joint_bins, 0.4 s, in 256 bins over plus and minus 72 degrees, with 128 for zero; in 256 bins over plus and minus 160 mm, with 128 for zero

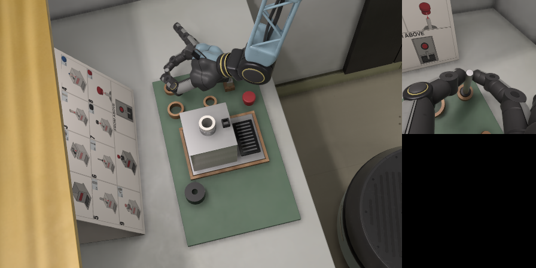R joints 13 70 3 101 3 -50 83, 883 -166 104, 83 -19 -52, -19 -98 5, 7, tips 0 -17 175, 30 122 159, 0 14 177, -30 122 160. Torso joints 773. Camera 670 555 1307, 9 -41 -91, -100 -6 -7

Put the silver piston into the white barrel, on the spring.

126 117 128 139 127 128 129 0 128 132 126 128 121 133 128 124 124 128 122 133 127
